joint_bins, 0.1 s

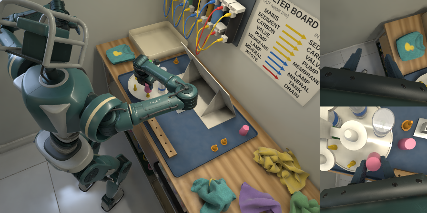R joints 98 38 -101 118 -103 80 82, 434 -120 964, 26 -1 -97, -2 -100 1, 36. L joints 99 82 -78 125 79 -101 -105, 398 391 1091, 35 24 -91, 57 -82 0, 59. Torso joints 401. Base. Camera -227 -614 1877, 51 31 -80, 58 -81 6

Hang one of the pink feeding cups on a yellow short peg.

123 127 125 127 122 125 130 60 128 128 128 128 128 128 128 137 128 128 128 128
